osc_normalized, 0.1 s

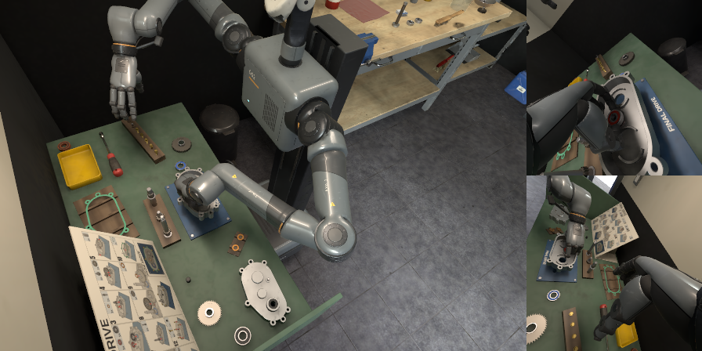R 467 -189 1107, 1 -1 -100, 57 82 0, 96, tips 17 -13 122, 29 106 123, 6 107 125, -18 107 121. L 415 71 894, 3 -1 -100, -16 99 -1, 15, tips 17 -24 108, 26 -66 109, 6 -45 64, -13 -42 57. Base. Camera 576 600 1807, -37 -44 -82, -85 52 10

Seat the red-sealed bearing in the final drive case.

[0.000, 0.000, 0.000, 0.000, 0.000, 0.000, -1.00, 0.000, 0.000, 0.000, 0.000, 0.000, 0.000, 0.000, 0.000, 0.000, 0.000, 0.000, 0.000, 0.000, 0.002, -0.003, 0.000, 0.000, 0.000, 0.76, -0.003, 0.019, 0.006, 0.003, -0.022, 0.009, 0.000, 0.000, 0.000, 0.000, 0.000, 0.000, 0.000, 0.000, 0.000]
